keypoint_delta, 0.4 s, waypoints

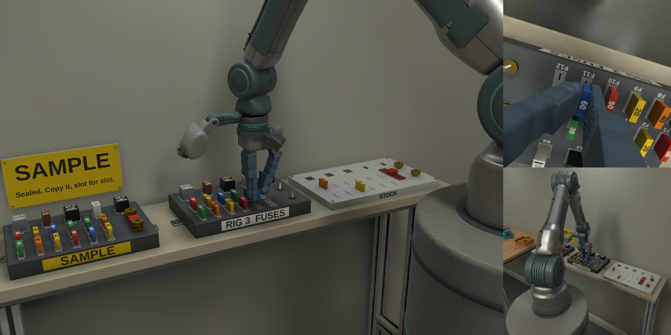R -1 444 1084, 0 100 0, -90 0 -43, 7. Base. Camera 489, -1 34 94, 100 2 0

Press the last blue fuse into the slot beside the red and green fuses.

R500510500493500497506500503 B500500500
